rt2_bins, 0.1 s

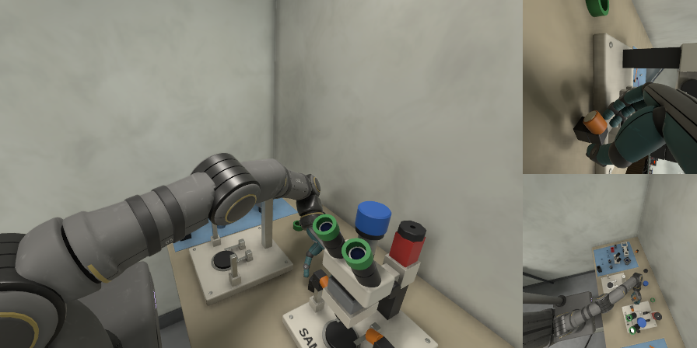R 512 55 814, -56 -23 -80, 38 -92 0, 35, tips 13 16 104, 18 64 105, 3 63 105. Base. Camera 218 -256 1284, 40 81 -44, 89 -45 -1

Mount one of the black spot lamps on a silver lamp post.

0 128 127 128 128 128 128 143 128 128 128 128 128 128 128 128 128 128 128 128
